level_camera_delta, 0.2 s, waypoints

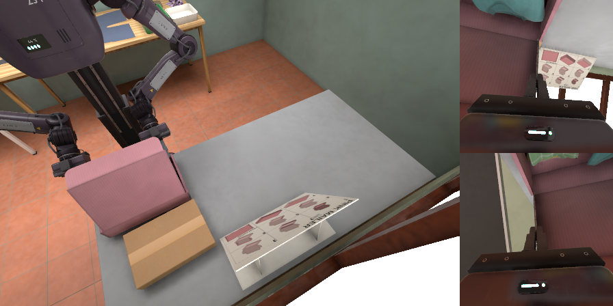R -566 677 312, 33 47 -82, 93 -5 35, 2. L -279 677 456, 47 47 -75, 83 5 55, 2. Base. Camera 885, -4 83 56, 100 4 0

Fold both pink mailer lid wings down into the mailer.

R496510511492500496498 L494511509492500496498 B500500500
